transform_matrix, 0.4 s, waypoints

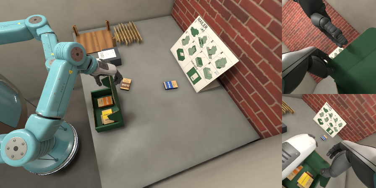R 628 -114 1085, -10 0 -99, 99 -1 -10, 48, tips 15 15 125, 21 78 125, 4 78 125. L 648 -32 1045, 64 -1 -77, -77 0 -64, 0, tips 17 -37 124, 26 -50 124, 3 -52 124. Base. Camera 622 -494 1617, 20 46 -87, 94 -33 5
right matrix: 0.007 0.995 -0.101 0.628 1.000 -0.008 -0.001 -0.114 -0.001 -0.101 -0.995 1.085; gripper: 0.048; thumb: 0.015 0.015 0.125; index: 0.021 0.078 0.125; middle: 0.004 0.078 0.125
left matrix: -0.005 -0.767 0.642 0.648 -1.000 0.002 -0.005 -0.032 0.003 -0.642 -0.767 1.045; gripper: 0.000; thumb: 0.017 -0.037 0.124; index: 0.026 -0.050 0.124; middle: 0.003 -0.052 0.124
base: 0.000 0.000 0.000

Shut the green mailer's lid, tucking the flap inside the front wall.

right matrix: 0.007 0.995 -0.101 0.628 1.000 -0.008 -0.001 -0.114 -0.002 -0.101 -0.995 1.085
left matrix: -0.005 -0.574 0.819 0.613 -1.000 0.005 -0.003 -0.031 -0.003 -0.819 -0.574 1.031; thumb: 0.019 -0.063 0.112; index: 0.019 -0.036 0.117; middle: 0.004 -0.045 0.120
